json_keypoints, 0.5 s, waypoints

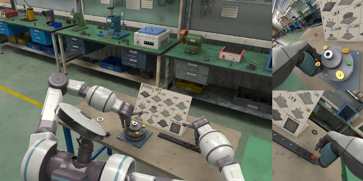R 664 -520 80, 0 0 -100, 97 -24 0, 28, tips 21 34 153, 33 82 154, 9 82 154. L 651 -26 91, 0 -1 -100, -84 -54 1, 21, tips 26 -36 153, 33 -78 154, 8 -78 154. Base. Camera -525 -457 1104, 83 25 -50, 29 -96 0
{"right": {"points": [664.4, -520.5, 199.8, 641.2, -514.8, 79.8, 687.8, -526.0, 79.8], "thumb": [20.9, 33.8, 152.7], "index": [33.4, 81.8, 154.3], "middle": [8.5, 82.4, 154.0]}, "left": {"points": [651.6, -25.4, 210.6, 633.7, -37.4, 90.8, 668.5, -14.8, 90.5], "thumb": [26.3, -36.3, 153.0], "index": [32.7, -77.9, 154.4], "middle": [8.3, -78.4, 154.1]}, "base": [0.0, 0.0, 0.000]}

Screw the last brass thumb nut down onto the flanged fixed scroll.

{"right": {"points": [664.7, -520.9, 199.4, 641.4, -515.0, 79.4, 688.2, -526.3, 79.5], "thumb": [20.8, 33.7, 152.8], "index": [33.9, 82.3, 154.2], "middle": [8.6, 82.3, 154.0]}, "left": {"points": [651.4, -28.3, 210.3, 641.6, -48.8, 90.2, 660.4, -5.9, 90.4], "thumb": [21.9, -33.5, 152.6], "index": [33.7, -81.8, 154.4], "middle": [9.3, -81.4, 154.1]}, "base": [-0.2, 0.1, 0.000]}
